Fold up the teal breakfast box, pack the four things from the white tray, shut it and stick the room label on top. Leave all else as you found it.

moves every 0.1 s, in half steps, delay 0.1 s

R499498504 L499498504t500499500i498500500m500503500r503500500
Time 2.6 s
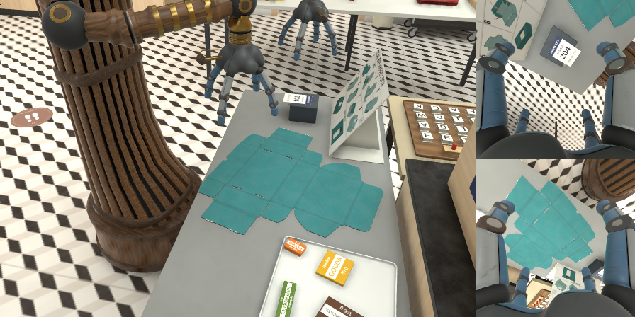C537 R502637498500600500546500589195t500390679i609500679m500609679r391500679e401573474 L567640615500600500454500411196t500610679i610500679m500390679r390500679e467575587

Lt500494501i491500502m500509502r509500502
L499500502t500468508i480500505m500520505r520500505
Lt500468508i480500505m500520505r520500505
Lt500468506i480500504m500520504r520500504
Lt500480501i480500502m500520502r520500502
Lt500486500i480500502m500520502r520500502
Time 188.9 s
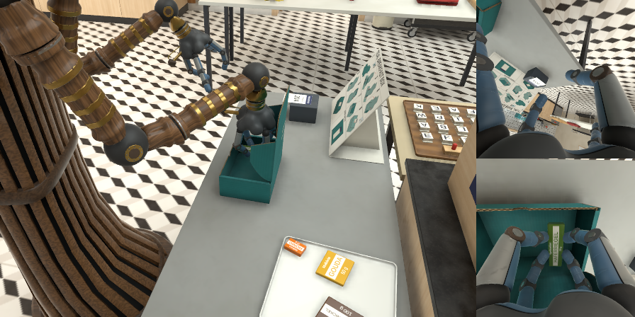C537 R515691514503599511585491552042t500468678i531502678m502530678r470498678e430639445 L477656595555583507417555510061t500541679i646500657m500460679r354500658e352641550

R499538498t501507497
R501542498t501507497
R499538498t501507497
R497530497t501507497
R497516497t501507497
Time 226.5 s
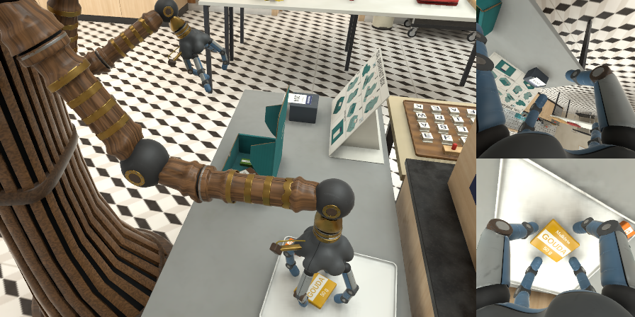C537 R549703390500600500562500578097t500441679i559500679m500558679r442500679e448632418 L477656595555583508417555510061t500541679i646500657m500460679r354500658e352641550

R498506499
R498504499
hold
hold
Rt500503500i497500500m500498500r503500500
Rt500506500i495500500m500495500r505500500
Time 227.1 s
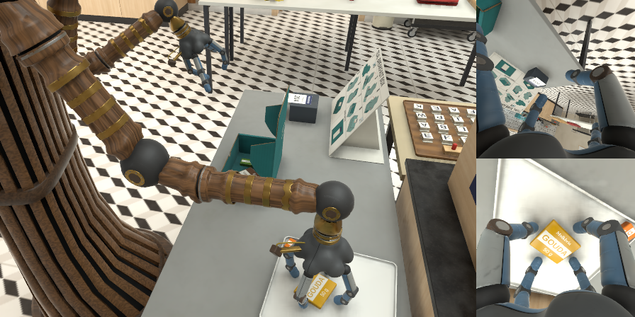C537 R549704390500600500562500578097t500442679i559500679m500558679r442500679e449632418 L477656595555583507417555510061t500541679i646500657m500460679r354500658e352641550

hold
Rt500506500i495500500m500495500r505500500
Rt500506500i495500500m500496500r505500500
Rt500506500i495500500m500496500r505500500
Rt500502500i495500500m500496500r505500500
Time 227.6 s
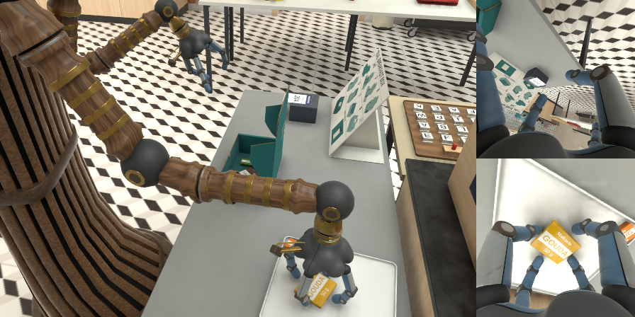C537 R549704390500600500562500578083t500450679i553500679m500552679r449500679e449631418 L477656595555583507417555510061t500541679i646500657m500460679r354500658e352641550

R498504501t500500499i495500500m500501500r505500500
Ri495500500r505500500
Ri495500500m500501500r505500500
Ri495500500r505500500
Rt500499500i495500500r505500500
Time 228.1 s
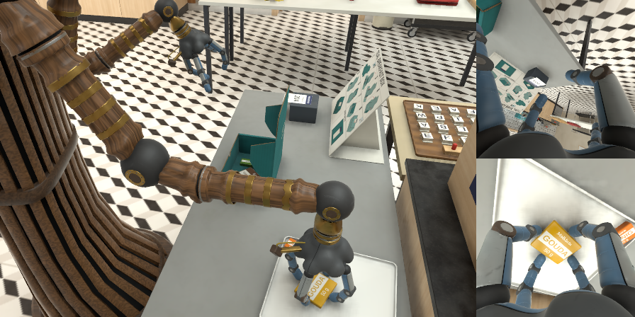C537 R549704390500600500562500578084t500449679i547500679m500553679r455500679e449631418 L477656595555583507417555510061t500541679i646500657m500460679r354500658e352641550

Ri499500500r500499500
Rt500503500i496500499m500495499r504500499
Rt500506499i491500497m500491498r509500497
Rt500509498i488500496m500487497r512500496
Ri488500496r512500496
Rm500489497
hold
Ri489500497
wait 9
R496498499
R496492499
R498486499
R499482502
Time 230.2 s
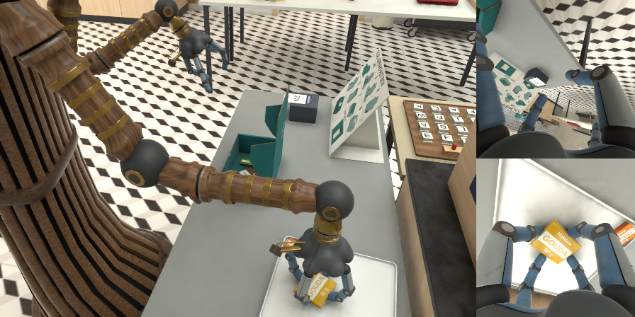C537 R549703390500600500562500578080t500451678i546500678m500551678r456500678e448632418 L478656595555583508417555510061t500541679i646500657m500460679r354500658e352641550

R498478501
R498478499
R498486499
hold
hold
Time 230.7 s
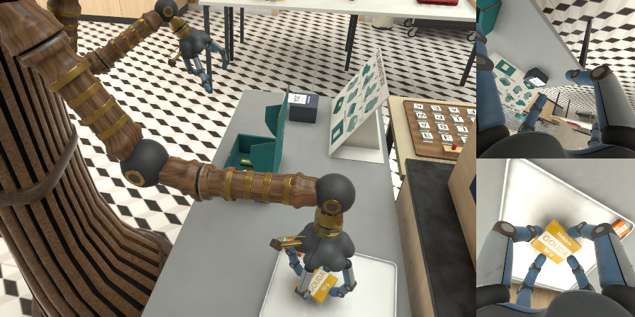C537 R549699390500600500562500578080t500451678i546500678m500551678r456500678e448632418 L477656595555583508417555510061t500541679i646500657m500460679r354500658e352641550

R494470507500502500500
R483442516500504500500
R460438539499506498500
R440446560499506496500
R428456574499506496500
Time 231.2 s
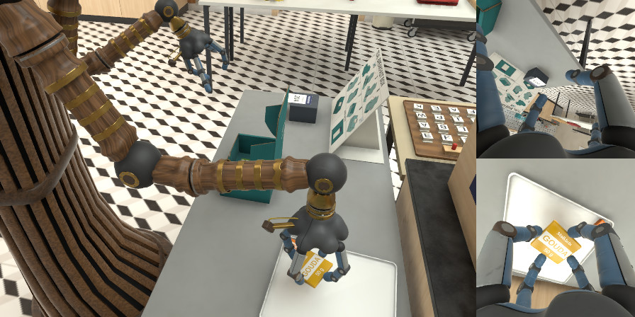C537 R541687398503600499565499576080t500451678i546500678m500551678r456500678e440636422 L477656595555583508417555510061t500541679i646500657m500460679r354500658e352641550

R425466579499506496500
R422476582501506496500
R422484582501506498500
R420490582501506498500
R419494584501506496500
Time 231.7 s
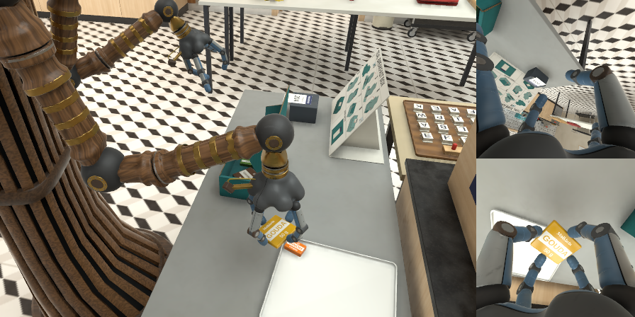C537 R521681420508600498570496572080t500451678i546500678m500551678r456500678e417644427 L477656595555583508417555510061t500541679i646500657m500460679r354500658e352641550

R419496584501506496500
R419498584501506498500
R419498584502506499500
R421498584503506497500
R421498584501506496500
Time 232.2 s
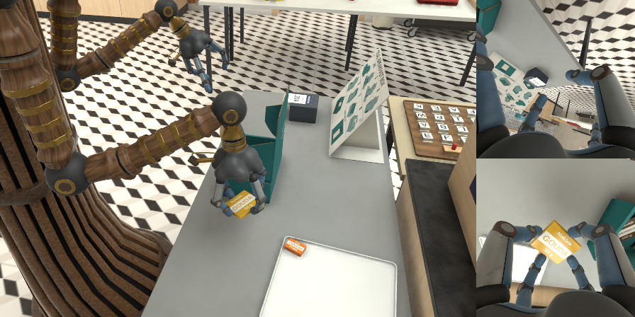C537 R499680443512599497574493567080t500451678i546500678m500551678r456500678e395647426 L477656595555583507417555510061t500541679i646500657m500460679r354500658e352641550

R421498584501506496500
R434498590501506496500
R450498598501506498500
R476498605502506501500
R497500609502506501500
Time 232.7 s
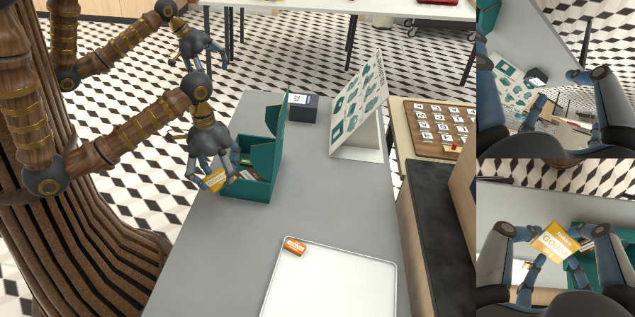C537 R485680470515599496578491562080t500451678i546500678m500551678r456500678e389647426 L477656595555583508417555510061t500541679i646500657m500460679r354500658e353641550

R516498610502506501500
R528496605504506501500
R551496588505508504500
R573496566506508510500
R590500527507506514500
